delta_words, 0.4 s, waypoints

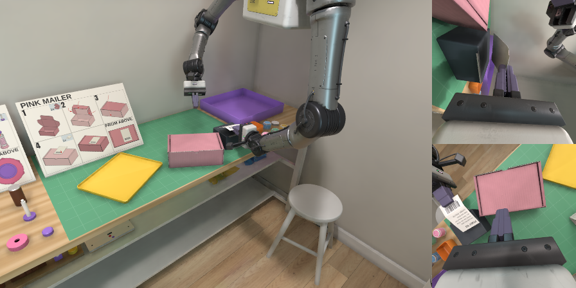R -75 450 1084, 9 78 -62, -99 0 -15, 0. L 112 536 1035, -50 5 87, -1 -100 5, 0. Base. Camera 664, 2 51 86, 100 -3 0

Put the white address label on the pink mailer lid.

R right 0 open 1 L left 135 up 32 near 71 tipnear 8 cw 18 tipright 3 close 1 B500500500
